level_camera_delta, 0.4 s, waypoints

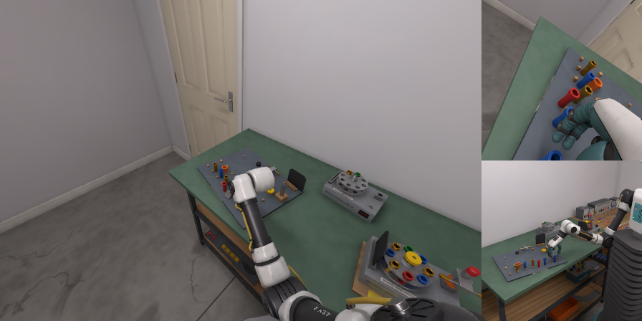R -6 596 491, 0 100 0, -51 0 86, 33, tips 15 23 124, 24 71 125, 7 71 125, -10 40 66, -22 39 60. Base. Head -22 38. Camera 1524, 0 62 78, 100 0 0

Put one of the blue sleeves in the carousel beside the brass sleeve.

R501505500500500500498t500502500i499497500m500497500r500500499l500500500 B500500500
